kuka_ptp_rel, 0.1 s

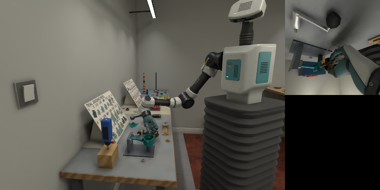R joints 16 26 83 84 -93 128, 474 -202 869, 38 92 2, -40 18 -90, 24, tips 14 27 124, 24 65 125, 6 66 125, -10 40 60, -22 40 54. Torso joints 390. Base. Camera 852 628 1300, -37 -91 -21, -93 38 -2

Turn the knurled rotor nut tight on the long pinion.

PTP_REL {A1 -4.20, A2 -0.53, A3 5.81, A4 -6.27, A5 6.93, A6 -5.62}
GRIP(26.6)
